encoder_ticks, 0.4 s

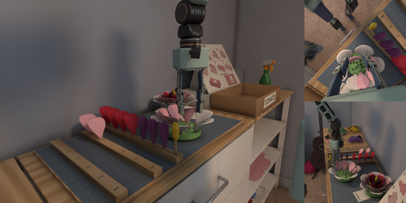R joints 32 30 13 117 -11 36 -161, 420 -146 932, -3 2 -100, 51 86 0, 51. Torso joints 415. Base. Camera 75 369 1108, 69 -68 -25, -71 -70 -3
2413,2391,2200,3383,1926,2454,218,51,415,0,0,2048

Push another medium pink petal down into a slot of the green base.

2442,2416,2232,3377,1886,2445,248,50,416,0,0,2048
